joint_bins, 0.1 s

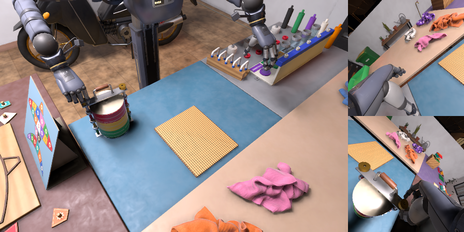R joints 71 109 -85 109 100 -40 -13, 388 -534 227, -1 0 -100, 99 15 -1, 20, tips 13 22 124, 18 70 125, 7 45 69, -10 42 62, -22 41 55. L joints 68 29 -56 95 41 -91 50, 630 127 293, 0 0 -100, -100 0 0, 96, tips 15 12 123, 21 -106 124, 4 -106 125, -13 -107 122, -28 -104 102. Torso joints 718. Base. Camera 1056 -576 818, -53 37 -76, 56 83 1

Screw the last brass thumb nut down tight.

128 128 128 128 128 128 128 31 125 131 128 132 126 128 128 128 128 128 128 128 128 128 128 128 128 128 128 128 128 128 255 128 128 128 128 128 128 128 128 128 128 128 128 128 128 128 128 128 128 128
